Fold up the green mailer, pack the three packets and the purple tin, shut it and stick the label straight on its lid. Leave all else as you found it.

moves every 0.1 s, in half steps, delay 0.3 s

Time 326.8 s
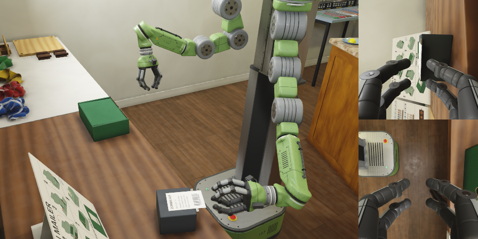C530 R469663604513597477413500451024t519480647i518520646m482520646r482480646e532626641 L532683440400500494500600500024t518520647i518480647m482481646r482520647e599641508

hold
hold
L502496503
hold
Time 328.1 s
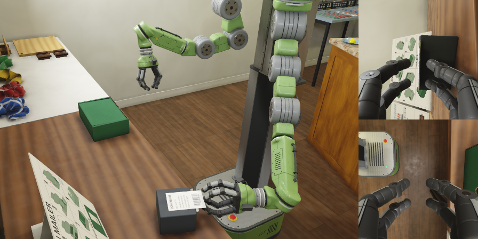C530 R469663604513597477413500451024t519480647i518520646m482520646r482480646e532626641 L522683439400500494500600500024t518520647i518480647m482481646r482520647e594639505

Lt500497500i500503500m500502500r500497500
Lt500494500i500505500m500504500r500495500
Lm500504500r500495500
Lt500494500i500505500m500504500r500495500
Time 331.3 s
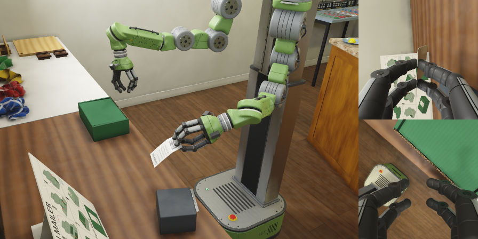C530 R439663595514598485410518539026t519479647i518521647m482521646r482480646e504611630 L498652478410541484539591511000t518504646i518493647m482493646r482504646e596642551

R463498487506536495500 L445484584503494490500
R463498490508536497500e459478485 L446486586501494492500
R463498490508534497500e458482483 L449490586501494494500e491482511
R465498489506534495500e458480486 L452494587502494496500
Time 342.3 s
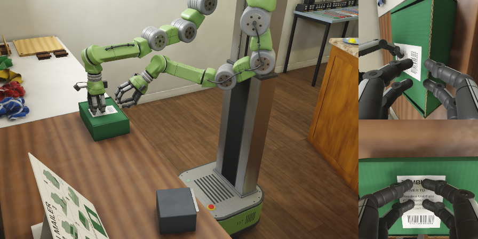C530 R411681575498600498452501588012t518485644i518513644m482514643r482486643e472612623 L436676589428564471556577531016t518516647i518484647m482484647r482516647e554641586

hold
L493504500
L491506501
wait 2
R507514510 L518496487
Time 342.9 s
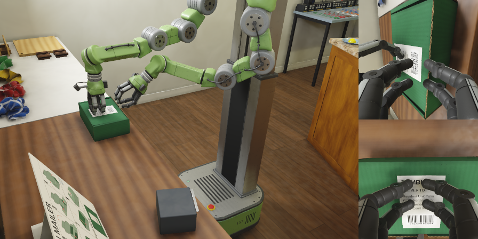C530 R411681575498600498452501588012t518485644i518513644m482514643r482486643e472612623 L435676589428564471556577531016t518516647i518484647m482484647r482516647e553641586

R507494510 L540490474
R510480510 L556484457
R517470510t500497501 L565478443
R533474518i500502501m500502501r500498501 L564474432
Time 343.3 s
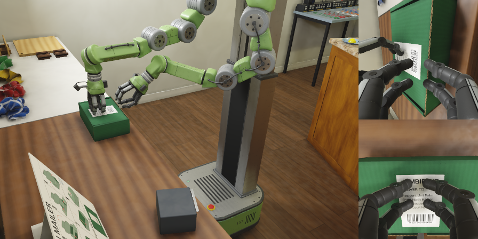C530 R411680575499600499452500588018t519482645i518516645m482518645r482482646e473612623 L439676586429564472557577531016t518516647i518484647m482484647r482516647e558642584

R548488525 L557474425
R549498527r500499500 L552476421
R539504524i500501500 L546476420
R526514516 L541478426
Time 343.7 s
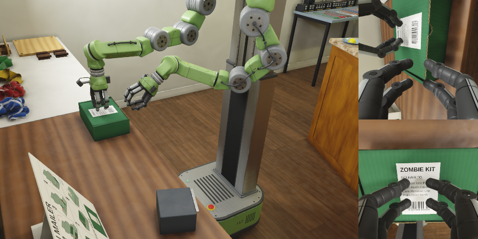C530 R417676579499600500452500588025t519480646i518520647m482521647r482479647e479614627 L452671572428564472556577531016t518516647i518484647m482484647r482516647e572642580

R513522508 L538480436
R504526502 L531486448
R503528500 L524488461
R501516502 L513494481
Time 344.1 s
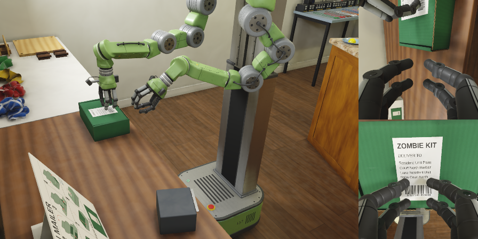C530 R423678582499600500453500588026t519480646i518521647m482521647r482479646e484618631 L461666556428564472556577531016t518516647i518484647m482484647r482516647e581640580

hold
Rt500499501 L500502500
hold
hold
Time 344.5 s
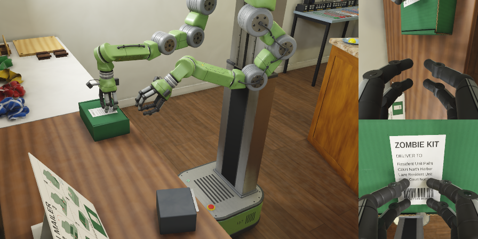C530 R423680582499600500453500588025t519480646i518521646m482521647r482479646e483619631 L464664551428564472556577531016t518516647i518484647m482484647r482516647e583639581

Rt499498501
Ri500501501 L501498502
R504514502 L503498500
hold
L501500502
hold
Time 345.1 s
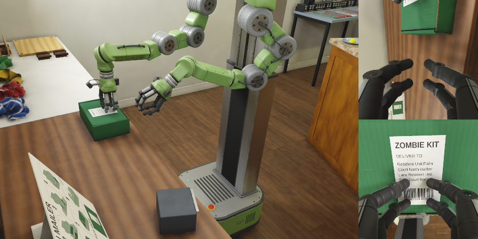C530 R423680582499600499453500588025t518480646i518521646m482521647r482479646e484619631 L464664551429564471556577531016t518516647i518484647m482484647r482516647e583639581

Rt500497501
R505506504
R505494504
R501468509500498497500t500497501i500502501
R493434517t500499500i500501501
R482428540495500496500t500501500i500499500
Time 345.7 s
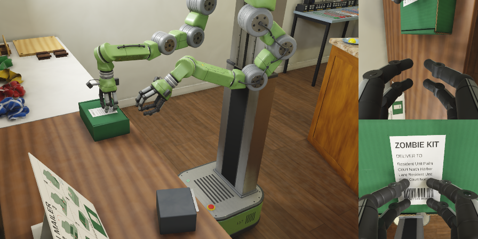C530 R423680582499600500453500588027t518478647i518521647m482521647r482479646e484619631 L464664551429564471556577531016t518516647i518484647m482484647r482516647e584639581

R469452567491500494500i500499499
R458472582491500494500t500502499
R453480588491500494500
R453480588490500493500
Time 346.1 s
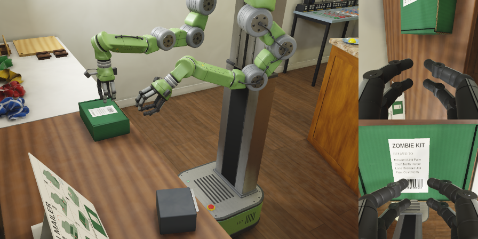C530 R419668590501600496452504588027t518478647i518521647m482521647r482479646e482613635 L464664551429564471556577531016t518516647i518484647m482484647r482516647e584639581

R454478587490500493500
R458478582491500494500
R463482576492500496500
R470484564492500496500
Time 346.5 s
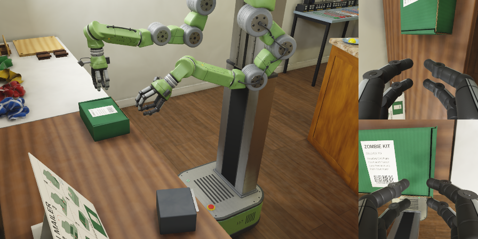C530 R410664606506599489452512587026t518479646i518521646m482521647r482479646e478611643 L464664551429564471556577531016t518516647i518484647m482484647r482516647e584639581

R475486550493500497500
R485492533
hold
hold
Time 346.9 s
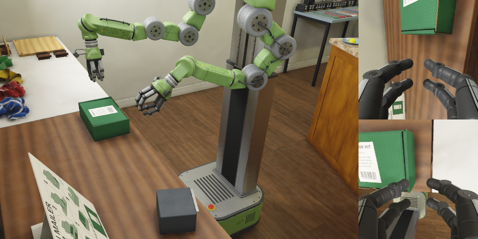C530 R402661621509598482453520586026t518479646i518521646m482521647r482479646e471607651 L464664551429564471556577531016t518516647i518484647m482484647r482516647e584639581

hold
R503498500
hold
Re493510497
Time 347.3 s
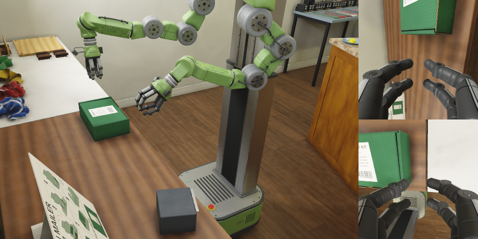C530 R400660624509598482453520586026t518479646i518521646m482521647r482479646e470606653 L464664551429564471556577531016t518516647i518484647m482484647r482516647e584639581

R498498501
hold
hold
hold
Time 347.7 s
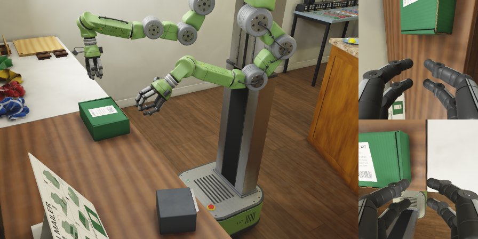C530 R400660625510598482453520586026t518479646i518521646m482521647r482479646e469607653 L464664551429564471556577531016t518516647i518484647m482484647r482516647e584639581

Rt500494500i500506500m500505500r500494500 Lt500505500i500495500m500495500r500505500
Rt500488500i500511500m500511500r500489500 Lt500511500i500490500m500490500r500510500
Rt500484500i500516500m500516500r500484500 Lt500515500i500485500m500485500r500515500
Lt500517500i500483500m500483500r500517500
Li500487500m500487500r500513500
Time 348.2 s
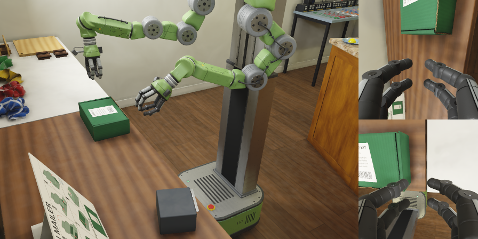C530 R400660625509598482453520586037t518473646i518526646m482526647r482474646e469607653 L464664551429564471556577531025t518521647i518480647m482480647r482520647e584639581

hold
hold
hold
hold
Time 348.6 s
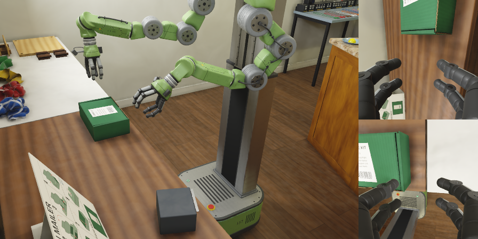C530 R400660625509598482453520586059t518462646i518537646m482538647r482462646e469607653 L464664551429564471556577531058t518537647i518464647m482463647r482537647e584639581

hold
hold
hold
L504498499
R503498498
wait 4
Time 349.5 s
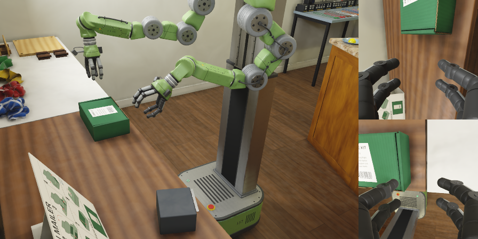C530 R400660624509598482453520586060t518462646i518538646m482538647r482462646e469607653 L464664551429564471556577531059t518538647i518463647m482462647r482538647e584639581

hold
L503498500
hold
hold
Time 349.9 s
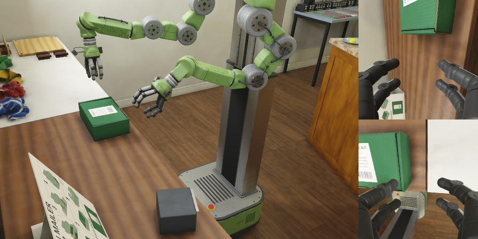C530 R400660624509598482453520586060t518462646i518538646m482538647r482462646e469607653 L464664551429564471556577531059t518538647i518463647m482462647r482538647e584639581

hold
hold
hold
hold
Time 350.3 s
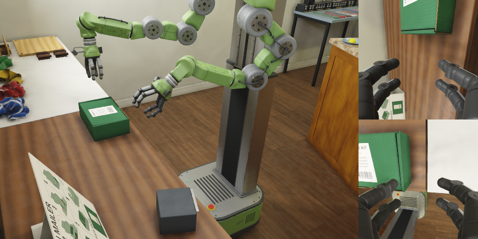C530 R400660624509598482453520586060t518462646i518538646m482538647r482462646e469607653 L464664551429564471556577531059t518538647i518463647m482462647r482538647e584639581

done
